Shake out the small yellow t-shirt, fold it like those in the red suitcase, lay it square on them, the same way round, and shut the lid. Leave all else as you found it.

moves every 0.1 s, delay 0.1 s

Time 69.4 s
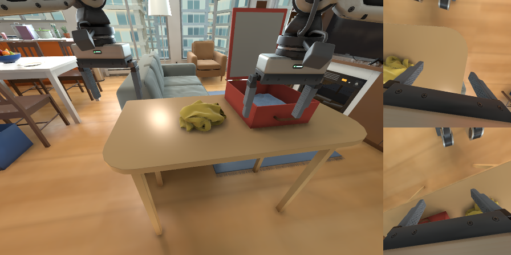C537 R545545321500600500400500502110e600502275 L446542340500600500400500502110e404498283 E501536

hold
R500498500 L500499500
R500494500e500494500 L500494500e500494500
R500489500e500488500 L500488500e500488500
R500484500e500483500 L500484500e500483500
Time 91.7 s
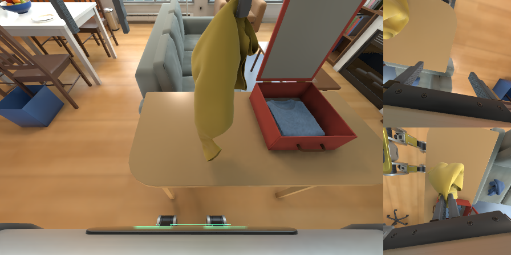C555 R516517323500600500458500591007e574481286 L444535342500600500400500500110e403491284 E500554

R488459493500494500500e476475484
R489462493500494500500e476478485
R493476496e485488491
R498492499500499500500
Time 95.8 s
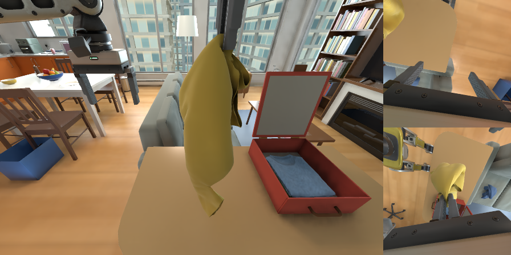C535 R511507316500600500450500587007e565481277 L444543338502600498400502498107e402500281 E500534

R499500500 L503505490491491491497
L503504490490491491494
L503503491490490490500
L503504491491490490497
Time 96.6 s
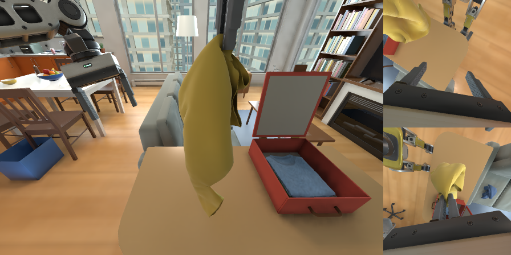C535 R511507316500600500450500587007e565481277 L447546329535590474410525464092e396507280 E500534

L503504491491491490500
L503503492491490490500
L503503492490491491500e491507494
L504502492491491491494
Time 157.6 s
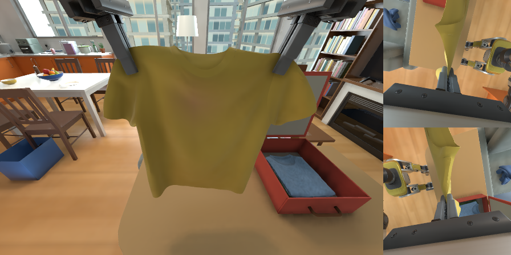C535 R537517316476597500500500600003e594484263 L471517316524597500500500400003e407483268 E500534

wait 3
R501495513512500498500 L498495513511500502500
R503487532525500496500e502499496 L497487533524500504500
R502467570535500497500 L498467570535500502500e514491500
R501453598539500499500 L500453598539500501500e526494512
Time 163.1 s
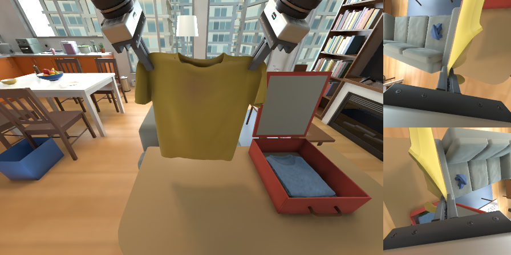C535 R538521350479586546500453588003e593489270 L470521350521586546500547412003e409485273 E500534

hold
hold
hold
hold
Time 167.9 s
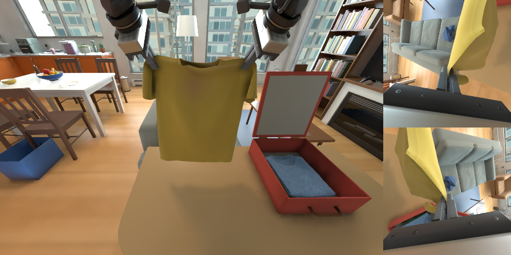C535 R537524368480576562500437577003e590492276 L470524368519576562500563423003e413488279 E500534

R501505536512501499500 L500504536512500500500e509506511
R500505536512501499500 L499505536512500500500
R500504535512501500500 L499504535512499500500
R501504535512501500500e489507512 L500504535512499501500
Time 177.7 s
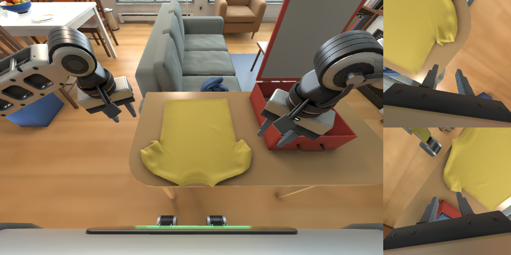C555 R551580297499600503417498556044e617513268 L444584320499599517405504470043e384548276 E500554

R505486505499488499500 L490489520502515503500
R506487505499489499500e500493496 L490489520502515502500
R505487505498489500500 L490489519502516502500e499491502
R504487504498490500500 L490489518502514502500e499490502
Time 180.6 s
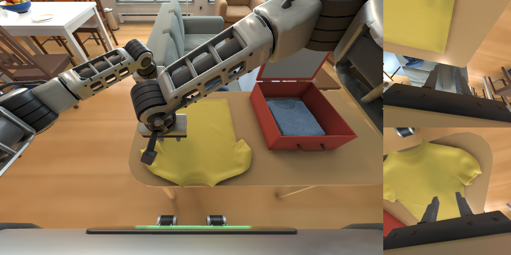C555 R477599306500596527400500500041e541515305 L460602374500589545400500500036e412555295 E500554

R468520504503500500500 L508518511502500499500
R467519504503500500500 L508518512502500500500
R467519504503500501500e472524493 L508517511502500500500
R467519505503500501500e476535492 L508517511502500500500e509502501
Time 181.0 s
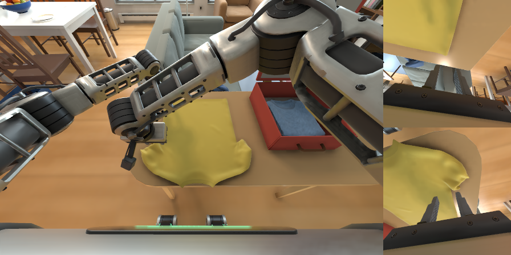C555 R462608308500595531400500500041e527525302 L464611379500588548400500500036e419558297 E500554

R467519505503500500500e477540490 L508518511502500500500e515505502
R469518504503499500500e480542487 L507516511502500500500
R481511502e490528491 L505509507
R495504501501500501500e497513497
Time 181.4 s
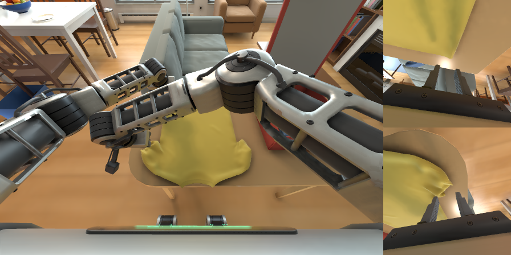C555 R450615310500594534400500499041e519540298 L467617383500587550400500500036e425560298 E500554

Re502502501
hold
R500500500 L500500500
R500501500 L500501500
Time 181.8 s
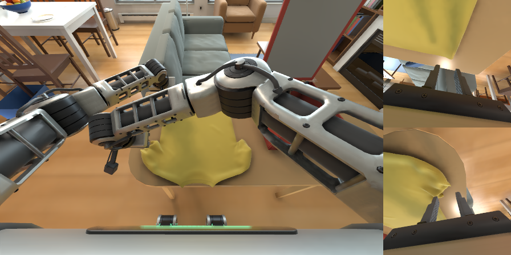C555 R450614310499594534400499500041e519541298 L467617384500587550400500500036e425560298 E500554

R501508500 L500506498
R501515499 L500512496
R501518499e498515496 L500515496
R502518499e500517496 L500515496
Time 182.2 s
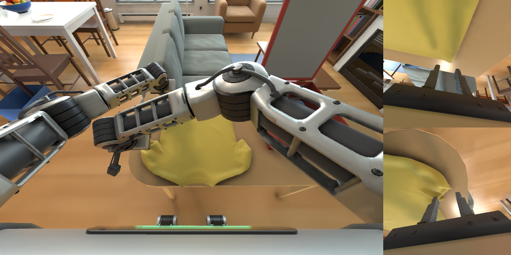C555 R451620310499594534400499500041e519544297 L466621382500587550400500500036e425562297 E500554

R503518500e500514497 L500515496
R502516500500500499500e500513496 L500513496
R501510499 L500508497
R500503499500500500497
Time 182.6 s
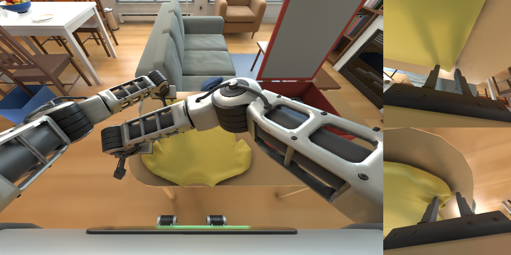C555 R452626310500594534400500500041e519550295 L467626381500587550400500500036e425564296 E500554

hold
hold
R500500500500500500496
R500500500500500500509
hold
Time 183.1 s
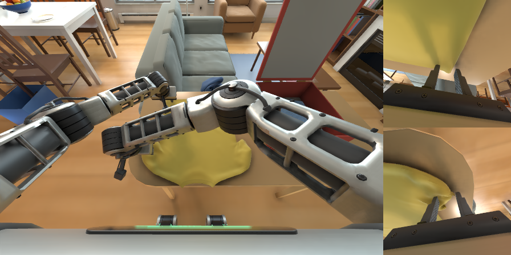C555 R452626310500594534400500500040e519550295 L467626381500587550400500500036e425564296 E500554

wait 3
R500501500 L500501501
R500502501 L500502501
R500503501 L500503502
L500503502
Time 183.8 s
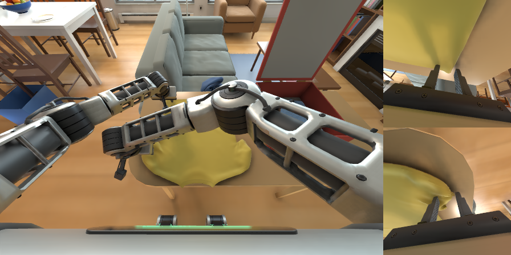C555 R452627310500594534400500500040e519550295 L466627381500587550400500500036e426564296 E500554

R500503501 L500503501
L500503501
L500503502
hold
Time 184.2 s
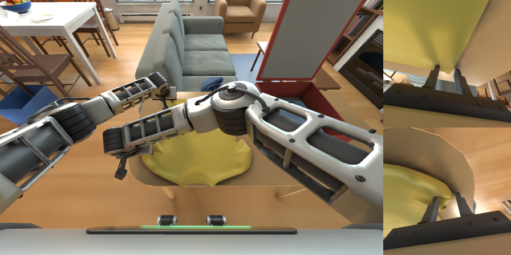C555 R451627310500594534400500500040e519550295 L467628382500587550400501500036e427564296 E500554

L499503501500500501500
hold
hold
R500502501500500500493 L500504500500500500493
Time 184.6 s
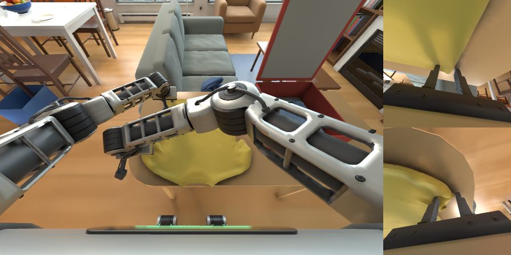C555 R451627310500594534400500500040e519550295 L467628382500586550400500500036e427564296 E500554

R501503501
R502503500500501501492 L500503500500500501494
L501504500
R502503501500500500494 L501504500499500501494
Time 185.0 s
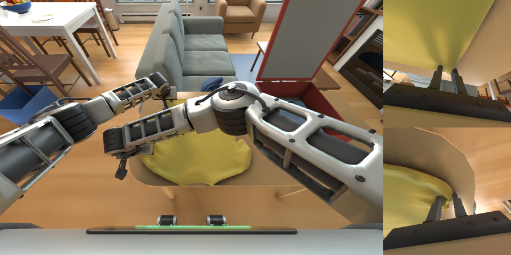C555 R452627310500594535400500501026e519550295 L467628382500586551400500500023e427564296 E500554

L501504500
R502503501499500500493 L501505500499499500495
hold
R502503500500500501495 L501505500499500500496
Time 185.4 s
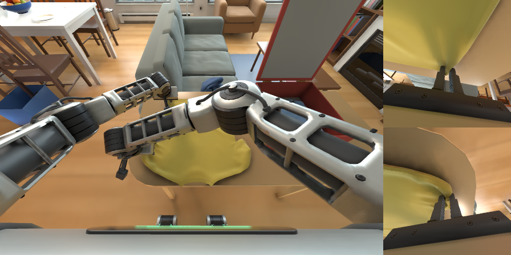C555 R452627311500594534400500500013e519550296 L468628383500586550400500500011e429564297 E500554

R503504500
R503504501 L501504499500500501495
L502504499
R503503501499501499495
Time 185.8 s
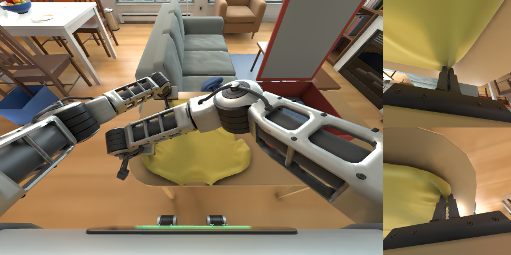C555 R453627310499594535400499500007e520550296 L468628383500586551400500500003e429564297 E500554

L501505500499500500500
R502504501500500500500
hold
hold
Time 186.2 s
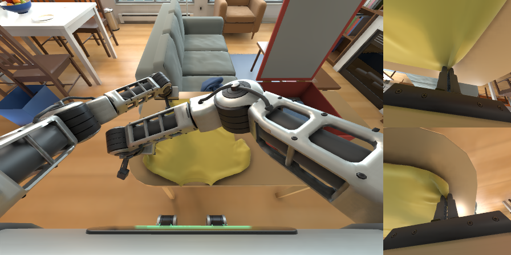C555 R453627310499594535400499501004e521550296 L469628383500586551400500500003e429564297 E500554

hold
R503494501499500499500e503503501 L501501499
R505485501499500498500e508501503 L502496499498501500500
R506480501e509497505 L503493500
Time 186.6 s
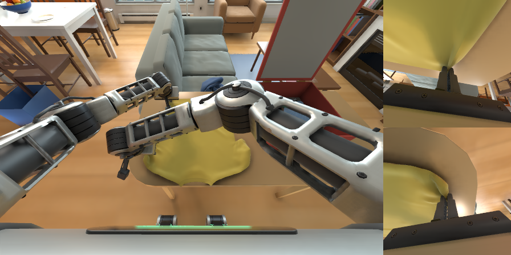C555 R454624310500594534400500501004e522551297 L469627382500587550400500500003e429564297 E500554

R508479500e511490508 L504490500500500499500
R511480500 L505490500
R515481500 L505491501
R517482500 L507491501
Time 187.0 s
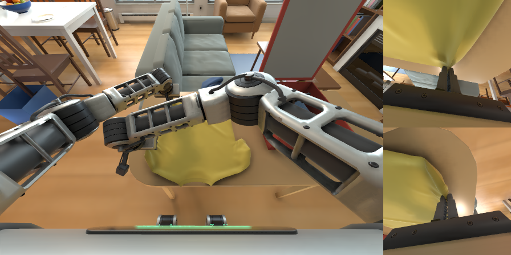C555 R458616310501594534400500500004e528546301 L471623382500587549400500500003e429562297 E500554

R519484500 L508492500
R521485500 L509493500
R523487500 L510494500
R525490500 L510495500
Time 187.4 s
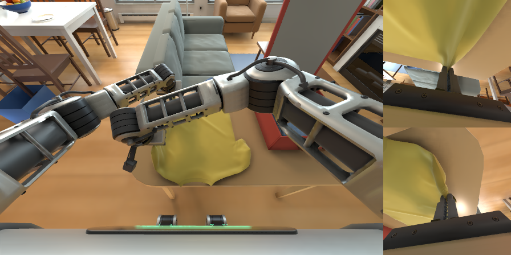C555 R467609310501594534400500500004e537541304 L475620382501587550400501500003e431561298 E500554

R526492500 L510496500
R527494500 L511496500
R528496500 L512497500
R528498500 L511499501
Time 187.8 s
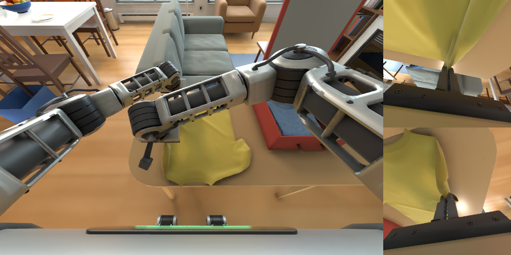C555 R480606310501594534400500500004e548538306 L480618382500587549400500500003e435561299 E500554

R527501499 L512500501
R527504499 L511500500
R527506500 L511501500
R525508500e526504497 L510503500
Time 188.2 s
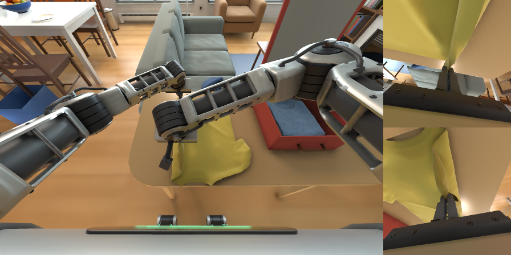C555 R490607310501594534400501501004e560538306 L484618382500587549400500500003e439560300 E500554

R524510500 L511504500
R522512499 L509506500
R520514500 L508507500
R518516500 L507507500
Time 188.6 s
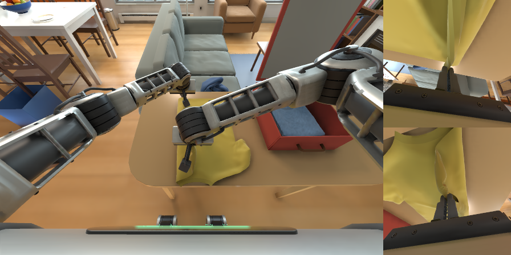C555 R500611310501594534400501500004e569540304 L488620383500587549400500500003e444561300 E500554

R516517500 L507507500
R513519499 L505508500
R509520500 L504508500
R507520500 L502509500
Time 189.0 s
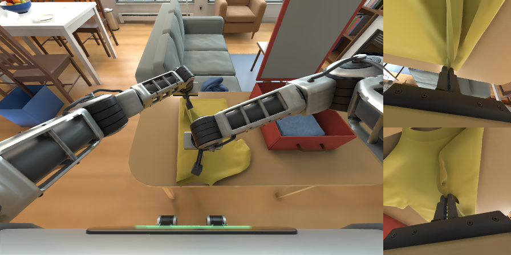C555 R507619310501594534400501500004e573544302 L491624383501587549400500500003e448561299 E500554

R504519500 L501509500
R502512500 L501505500
hold
R500501500
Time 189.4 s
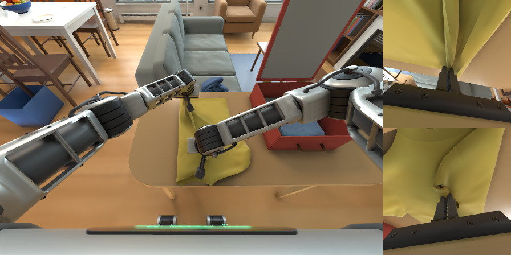C555 R508626310501594534400501501004e574547302 L492626383500587550400500500003e450562299 E500554

hold
L500501500
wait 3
R497499500 L500500500
R493497500500499500500 L499499500
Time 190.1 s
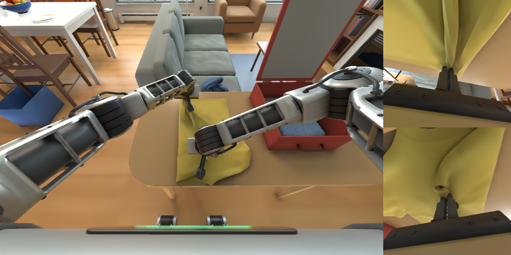C555 R508626310501594534400501500004e573547302 L492626383501587550400500500003e450562299 E500554

R491497500 L498499500
R491497500
R492496500 L499499500
R492496500500500501500 L498499500500500501500
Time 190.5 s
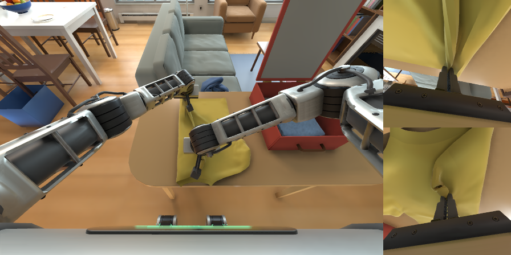C555 R504624310501594534400501500004e570547303 L491626383501587549400500500003e449562299 E500554

R491496501
R492497500 L499499500
R495498500
hold
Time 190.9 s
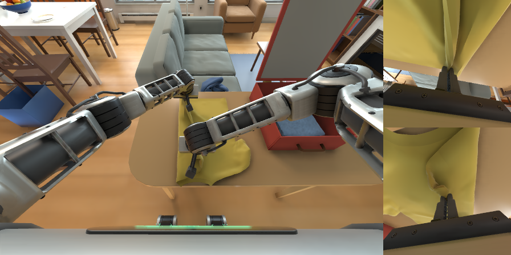C555 R501623310500594534400500500004e568546303 L490626382500587549400499500003e449562299 E500554

hold
hold
hold
R490484500500500503500
R478469500500500506500
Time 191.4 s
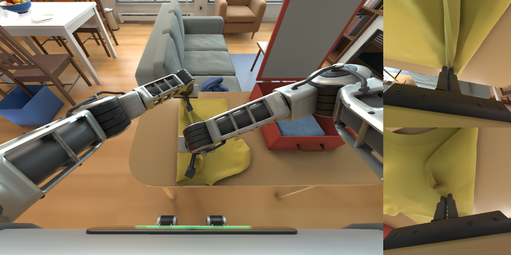C555 R499620310498594534400498500004e568545303 L490626382500587549400500500003e448562299 E500554

R467469500500500509500
R460476500500500512500
R456486500500500514500
R454495500500500515500
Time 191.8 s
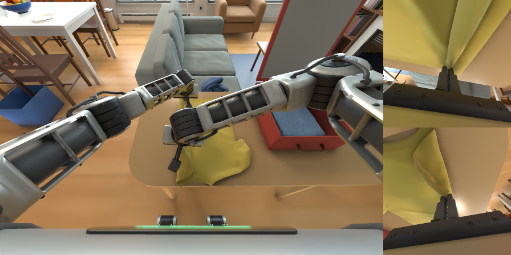C555 R483609310483593534402482500004e562544305 L490626383500587550400500500003e449562299 E500554

R456506500501500514500
R460514500501500514500
R469519500500500513500
R480519500500500509500
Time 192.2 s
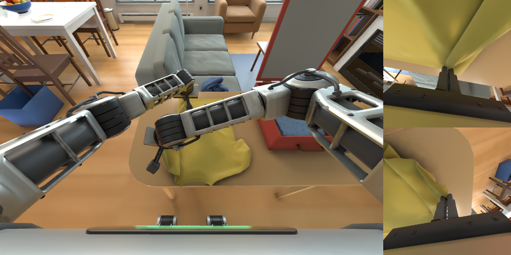C555 R466614310465587534407462500004e555552303 L490626382500587549400500500003e449562299 E500554

R500505500500499501500
R518490500500500493500
R529483500500500488500
R533485499500500486500
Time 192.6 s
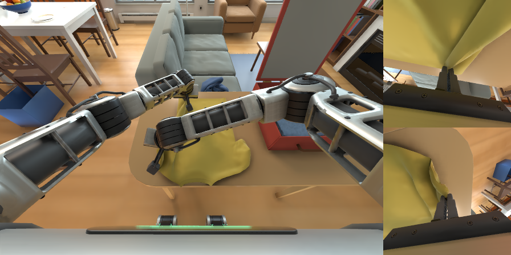C555 R471612310471589534405469500004e557549304 L490626383500587550400500500003e449562299 E500554

R534491500500500486500
R535499500500500486500
R534507500500500488500
R532512500500500490500
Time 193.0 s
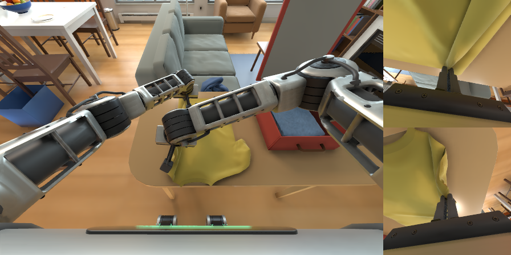C555 R486611310488593535401488500004e561543305 L490626383500587550400500500003e449562299 E500554

R529516500500500491500
R526519500500500492500
R520521500500500494500
R514520500
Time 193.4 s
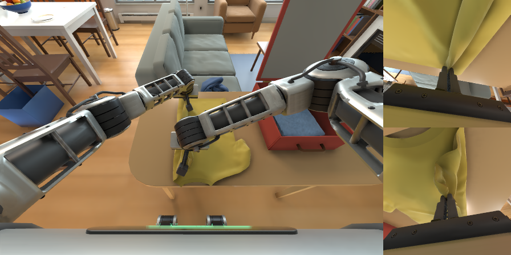C555 R497619310499594535400499500004e565545304 L490626382500587549400500500003e449562299 E500554

R509517500500500499500
R505514500
R502508500
hold
